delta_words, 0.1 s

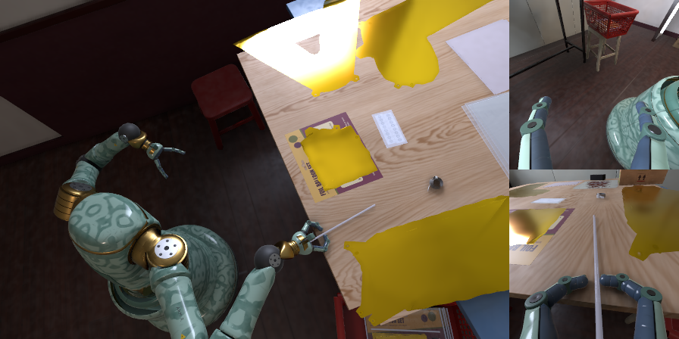R 77 761 130, 80 43 43, 47 0 -88, 10, tips 0 -11 85, 0 10 85. L -393 871 389, 72 53 -44, -53 0 -85, 83, tips 0 50 96, 0 -49 97. Camera 1521, -12 92 37, 99 13 0

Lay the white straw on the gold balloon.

R down 2 near 1 tipaway 0 close 8t500503500i500495500 L right 0
